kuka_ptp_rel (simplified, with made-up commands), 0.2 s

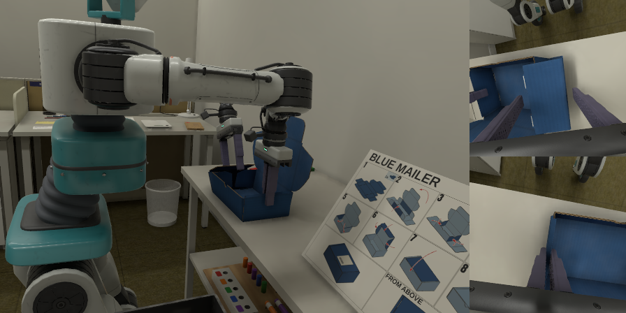R joints 90 13 -105 79 -88 75 -115, 492 -37 59, 0 -1 -100, -2 100 -1, 8. L joints 72 55 -82 92 101 -69 33, 488 211 76, 1 -43 -91, -2 90 -43, 104. Torso joints 357. Base. Camera -11 -870 447, 41 87 -27, 91 -40 8

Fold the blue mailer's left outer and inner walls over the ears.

R: GRIP(5.2)
L: PTP_REL {A1 0.85, A2 -1.71, A3 0.22, A4 1.34, A5 -0.92, A6 -0.35, A7 3.43}
